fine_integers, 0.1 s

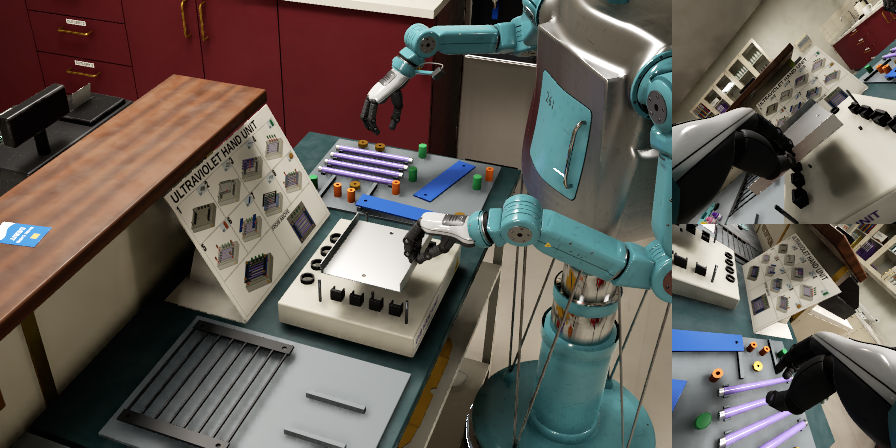R 349 -440 154, 0 0 -100, 99 17 0, 29, tips 15 24 124, 24 69 125, 6 69 125. L 433 96 161, 37 -24 -90, -75 49 -44, 0, tips 15 -41 123, 25 -52 126, 6 -53 126. Base. Camera 845 1267 1070, -18 -81 -56, -97 23 -2
34856,-44040,15363,-20241,-23959,14,2937,1507,2441,12433,2364,6877,12497,606,6879,12517,43313,9561,16111,-13661,25189,-5911,0,1515,-4145,12321,2468,-5157,12552,622,-5295,12570,0,0,0

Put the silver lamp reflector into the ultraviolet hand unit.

34849,-44050,15353,-20244,-23958,14,3005,1521,2383,12452,2411,6903,12521,604,6899,12524,41112,6116,14672,-13705,25000,-6163,19,2025,-7501,10483,1854,-3314,11668,443,-3324,11375,-13,3,-1
